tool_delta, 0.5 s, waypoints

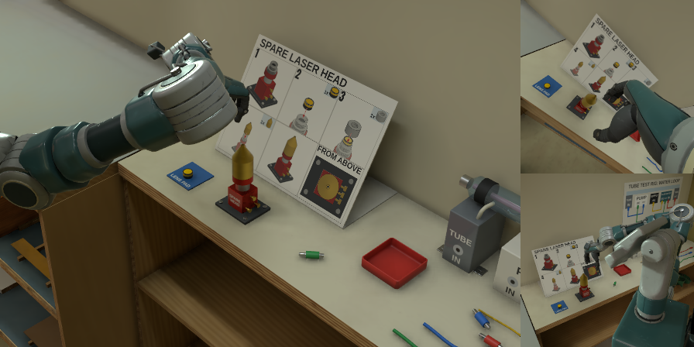R -68 951 1460, -1 100 0, 63 1 78, 67, tips 15 5 124, 24 86 126, 6 88 125, -10 40 66, -22 39 60. Base. Camera 1222, 1 59 81, 100 -1 0

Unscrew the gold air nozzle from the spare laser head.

R518575556499501559485t500514500i500493500m500493500r500500499l500500499 B500500500
